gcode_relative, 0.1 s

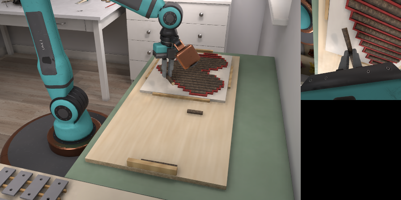R 489 -119 80, -6 -6 -100, 97 21 -8, 12. Camera 372 -1155 603, 4 85 -52, 100 -6 -2

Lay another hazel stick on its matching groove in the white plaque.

G91 G1 X15.5 Y17.3 Z0.2 A-0.2 B0.5 C4.1 S0.0
